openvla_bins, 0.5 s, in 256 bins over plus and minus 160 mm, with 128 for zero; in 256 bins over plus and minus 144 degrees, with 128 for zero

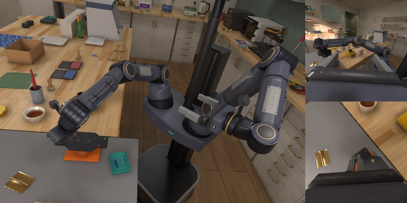R -366 148 756, -55 50 67, 49 -46 74, 5. L 133 6 640, -74 -42 52, 66 -34 67, 110. Camera 702, 14 -80 -59

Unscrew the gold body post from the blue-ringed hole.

128 128 128 130 120 122 0 128 128 128 128 128 128 255
